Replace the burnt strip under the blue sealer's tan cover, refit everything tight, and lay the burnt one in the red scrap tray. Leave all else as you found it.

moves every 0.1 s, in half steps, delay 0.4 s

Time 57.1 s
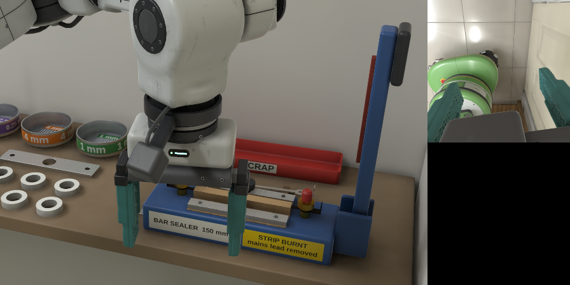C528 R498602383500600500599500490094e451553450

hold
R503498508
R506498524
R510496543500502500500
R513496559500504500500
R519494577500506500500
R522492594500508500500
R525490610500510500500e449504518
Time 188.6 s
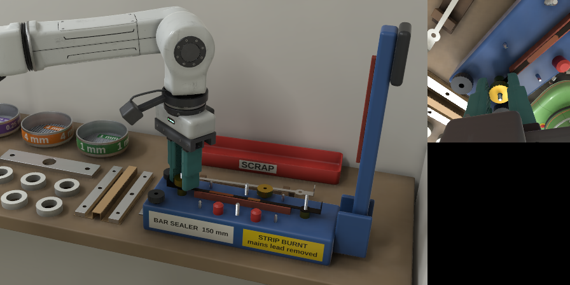C528 R495639471500600499562500422023e414584460

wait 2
R500500500500500500510
R500500502500504500507
R502500504502514500500
R502500502502552500500
R502500498500594500500
R501498494500614500500e500488502
R501498492500618500500
R499498492500618500500e498486502
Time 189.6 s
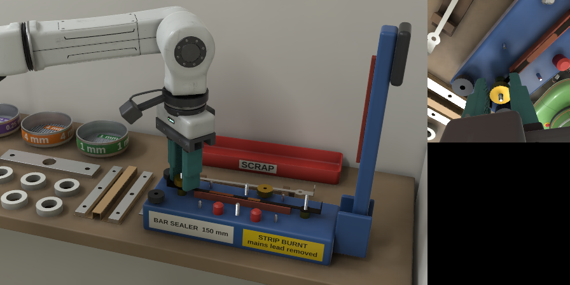C528 R496639472500600500555500416030e414584460

R498500494500618500500e492488501
R496500494500618500500
R496500494500612500489
R496500496500570500500
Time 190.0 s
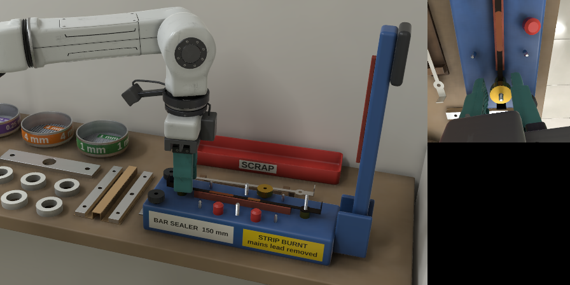C528 R496639470500600500476500403030e414582460

R498498500500514500500e500492502
R502498502500452500500
R502498504500406500500
R504498506500386500500e508504499
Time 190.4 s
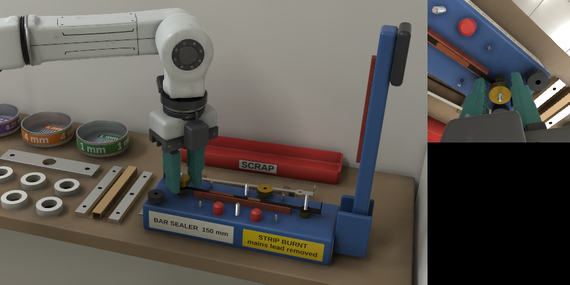C528 R495639469500600500413500450030e413581460

R503498508500382500500
R503498508500380500500
R501498508500380500500e500510498
R499498510500382500500e498506498
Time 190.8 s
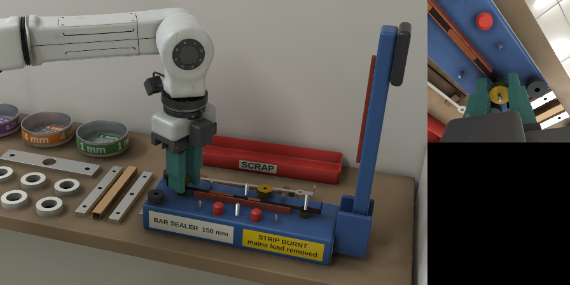C528 R495639470500600500441500419024e413581460

R499498510500390500510e502504500
R499498508502432500506
R500498504502484500500
R500498500500546500500
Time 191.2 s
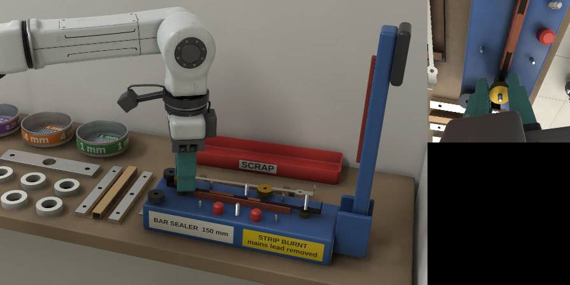C528 R496639471500600500523500403024e414583460

R500500498500594500500
R501500494500616500500e502486502
R501500492502618500500
R499498492500618500500
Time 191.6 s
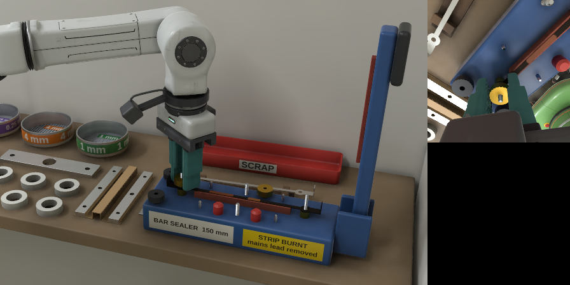C528 R496639472500600500555500417028e414584460

R498500494500620500500e494494501
R496500494500620500500
R496500496500610500490e492490501
R496500498500568500500
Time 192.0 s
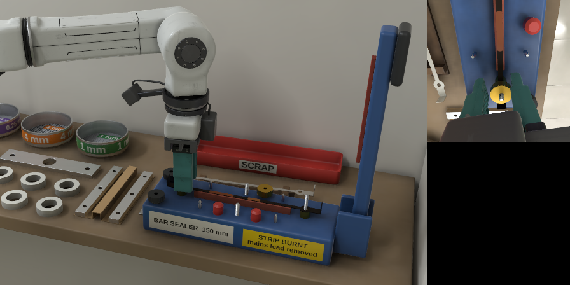C528 R496639470500600500476500403030e414582460

R498498500500514500500
R502498500500452500500
R504498502500406500500e504504500
R504496504500386500500
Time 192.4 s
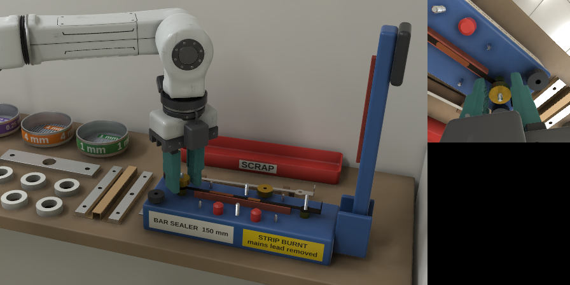C528 R495639469500600500413500450030e413581460

R504496506500382500495
R503496508500382500500e504504500
R503494508500382500500e502500500
R501494510502380500500e502502500
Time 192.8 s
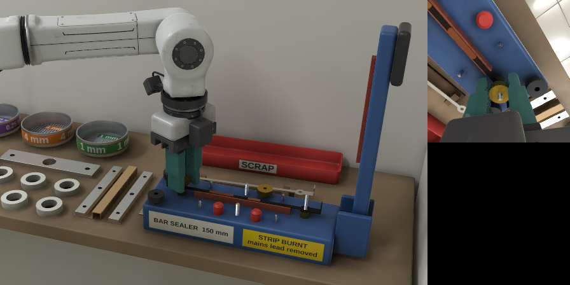C528 R495639470500600500441500419024e413581460

R499494510502388500500e502504500
R501496508502430498500
R501496506502474498500
hold
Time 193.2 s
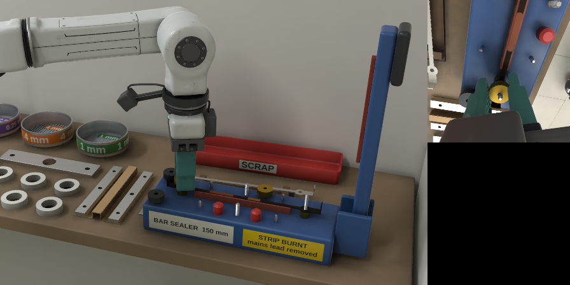C528 R495639471499600499523499403024e414582460

hold
R502478506
R504460506502504500500
R515454507502518500500
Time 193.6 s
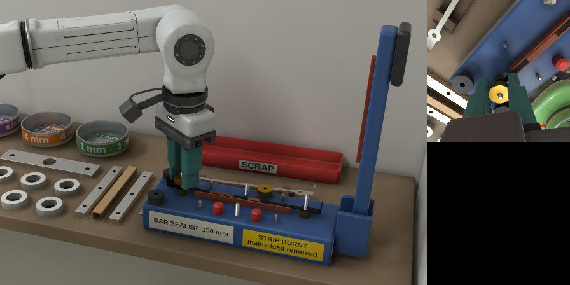C528 R495638471500600499561500421024e414584460

R531460509502536498500
R555476507502566500500
R571492508502592500500e574480494
R573514508500598500500e575490490
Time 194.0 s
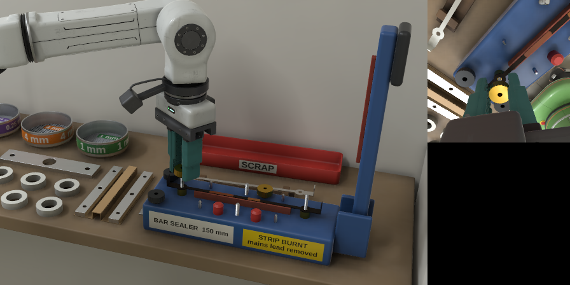C528 R496634471499600499560500420024e414582460

R559534507500588500500e559508487
R537552505502562500500e533522489
R514556503502534498500e512526495
R502546500
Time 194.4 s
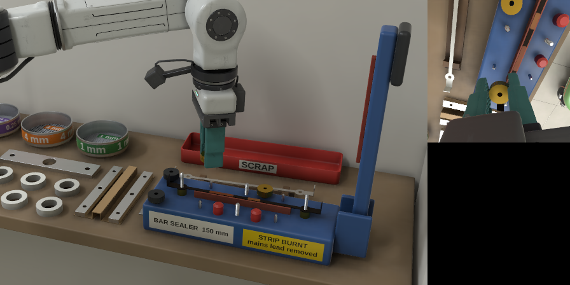C528 R508630473500600500511500401024e425577460

R500530498500504500510
R500512500500500500508
hold
hold
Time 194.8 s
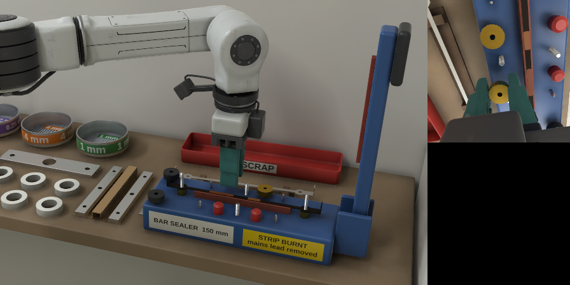C528 R514640474500600500473500404024e434580457

hold
hold
hold
hold
